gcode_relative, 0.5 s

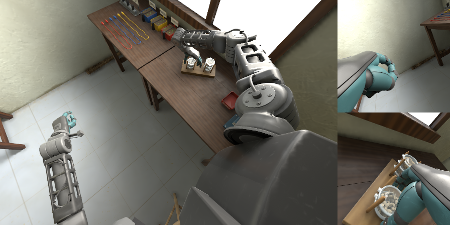R 351 -704 70, 1 1 -100, -93 -36 -1, 76, tips 14 2 125, 21 92 125, 4 92 125, -13 112 120. L 719 22 126, 25 -21 -95, -88 35 -31, 0, tips 33 -78 95, 29 -110 122, 6 -40 64, -10 -38 59. Base. Camera 186 -49 767, 17 -32 -93, -88 -47 0

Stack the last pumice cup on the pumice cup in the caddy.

T1 G91 G1 X-0.7 Y-2.1 Z54.0 A0.0 B0.0 C0.0 S75.5
